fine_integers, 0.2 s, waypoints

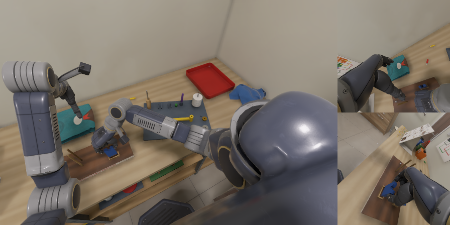R 464 21 110, 0 0 -100, 15 99 0, 21, tips 16 21 124, 15 70 126, 6 45 63, -11 43 56, -22 42 51. L 571 34 324, 0 0 -100, -100 0 0, 96, tips 15 12 123, 21 -106 124, 4 -106 125, -13 -107 122, -28 -104 102. Base. Camera 95 -43 738, 49 -34 -80, -57 -82 0
46404,2086,10951,-2306,-31309,-32,2121,1553,2113,12414,1505,6991,12572,634,4477,6285,-1052,4258,5585,-2199,4184,5112,57136,3437,32362,22211,-22211,-36,9600,1503,1199,12308,2111,-10565,12424,400,-10619,12530,-1256,-10691,12154,-2816,-10436,10223,0,0,0

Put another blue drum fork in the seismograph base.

46513,2072,10515,-2167,-31306,-34,653,1771,4474,11753,1840,4582,11853,634,4478,6276,-1074,4284,5547,-2126,4093,5196,57124,3429,32368,22207,-22207,-36,9600,1501,1199,12308,2112,-10565,12424,400,-10619,12530,-1257,-10691,12154,-2816,-10436,10223,7,-9,-2
